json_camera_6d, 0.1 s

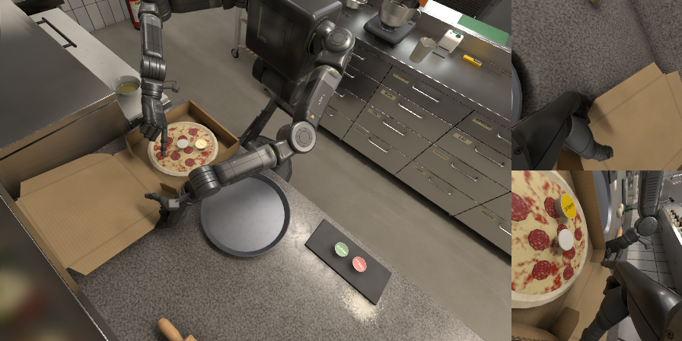R -364 -104 799, -61 72 34, 66 70 -27, 96, tips 13 -30 115, 25 128 112, 7 43 74, -10 40 66, -21 39 59. L -312 120 726, -92 -7 38, -7 -94 -33, 54, tips 15 0 124, 15 -94 126, 6 -44 74, -10 -40 66, -21 -39 60. Base. Camera 765, 12 -51 -85
{"right": {"position": [-0.364, -0.104, 0.799], "rotation": [0.429, -0.056, 0.901, 0.664, 0.697, -0.273], "gripper": 0.096, "thumb": [0.013, -0.030, 0.115], "index": [0.025, 0.128, 0.112], "middle": [0.007, 0.043, 0.074], "ring": [-0.010, 0.040, 0.066], "little": [-0.021, 0.039, 0.059]}, "left": {"position": [-0.312, 0.120, 0.726], "rotation": [-0.375, 0.335, -0.865, -0.068, -0.940, -0.334], "gripper": 0.054, "thumb": [0.015, 0.000, 0.124], "index": [0.015, -0.094, 0.126], "middle": [0.006, -0.044, 0.074], "ring": [-0.010, -0.040, 0.066], "little": [-0.021, -0.039, 0.060]}, "base": [0.000, 0.000, 0.000]}

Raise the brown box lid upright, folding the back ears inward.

{"right": {"position": [-0.370, -0.090, 0.791], "rotation": [0.432, -0.054, 0.900, 0.660, 0.699, -0.275], "gripper": 0.096, "thumb": [0.013, -0.031, 0.114], "index": [0.025, 0.133, 0.108], "middle": [0.006, 0.044, 0.074], "ring": [-0.010, 0.040, 0.066], "little": [-0.021, 0.039, 0.059]}, "left": {"position": [-0.312, 0.120, 0.725], "rotation": [-0.375, 0.333, -0.865, -0.069, -0.940, -0.333], "gripper": 0.054, "thumb": [0.015, 0.001, 0.124], "index": [0.016, -0.091, 0.127], "middle": [0.006, -0.044, 0.074], "ring": [-0.010, -0.040, 0.066], "little": [-0.021, -0.039, 0.060]}, "base": [0.000, 0.000, 0.000]}
